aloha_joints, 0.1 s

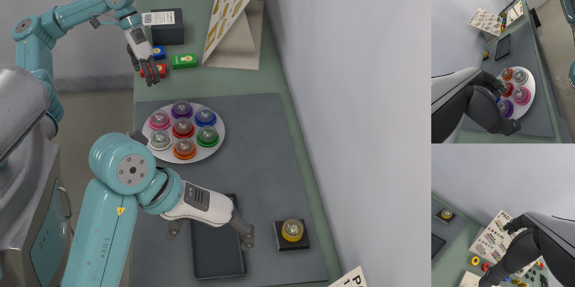R joints 127 27 -56 82 73 -115 48, 541 -171 1231, 0 0 -100, 100 0 0, 96, tips 15 -12 123, 21 106 124, 4 106 125. L joints 113 116 -75 113 124 -89 -47, 307 474 1002, 1 1 -100, -64 77 0, 62, tips 15 -9 124, 21 -85 125, 4 -85 125. Torso joints 196. Base. Camera 581 -563 1896, -5 66 -75, 100 6 0
[1.973, 2.019, -1.301, 1.972, 2.158, -1.547, -0.814, 0.64, 0.015, -0.009, 0.124, 0.021, -0.085, 0.125, 0.004, -0.085, 0.125, 2.224, 0.477, -0.979, 1.439, 1.282, -2.010, 0.839, 1.00, 0.015, -0.012, 0.123, 0.021, 0.106, 0.124, 0.004, 0.106, 0.125, 0.196, 0.000, 0.000, 0.000]

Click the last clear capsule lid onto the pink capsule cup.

done
